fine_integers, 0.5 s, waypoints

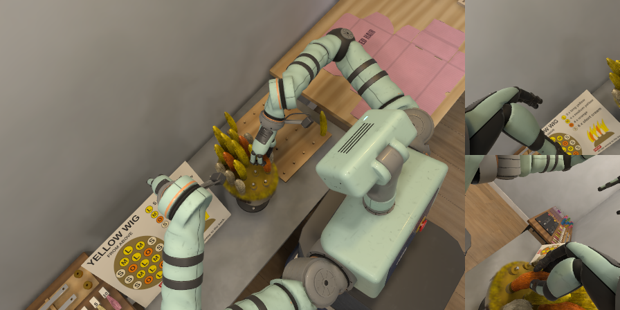R 363 32 367, -4 2 -100, 8 100 2, 11, tips 12 28 104, 19 50 105, 4 53 105. L 419 275 540, 0 0 -100, -100 0 0, 81, tips 13 10 103, 18 -89 104, 3 -90 105. Base. Camera 93 340 1302, 34 -26 -91, -78 -61 -12
36265,3205,36678,-1218,-30973,-328,1116,1244,2812,10354,1942,5046,10484,430,5331,10548,41918,27535,53997,22214,-22194,2,8060,1270,1034,10331,1783,-8905,10426,343,-8954,10525,0,0,0

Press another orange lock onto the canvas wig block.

36222,3216,35647,-1208,-30975,-326,0,1439,5411,9105,1741,3841,9983,430,3631,9648,41925,27541,53993,22208,-22191,-2,8060,1270,1034,10331,1783,-8905,10426,343,-8954,10525,3,1,1
